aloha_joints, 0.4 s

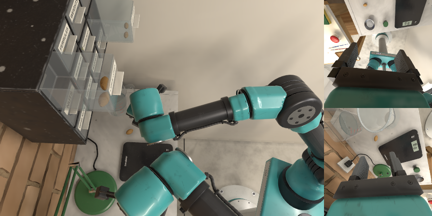R joints -28 43 71 -35 71 -49, 730 -53 250, 24 -17 -96, -97 1 -25, 54. L joints -21 20 82 -19 85 24, 581 210 353, 0 0 -100, 0 -100 0, 94. Camera 536 239 975, 17 -43 -89, -92 -38 1
[-0.374, 0.355, 1.434, -0.326, 1.490, 0.423, 1.00, -0.488, 0.753, 1.236, -0.611, 1.237, -0.860, 0.57]

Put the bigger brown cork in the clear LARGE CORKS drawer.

[-0.374, 0.354, 1.434, -0.326, 1.490, 0.423, 1.00, -0.475, 0.871, 1.272, -0.804, 1.080, -1.303, 0.54]
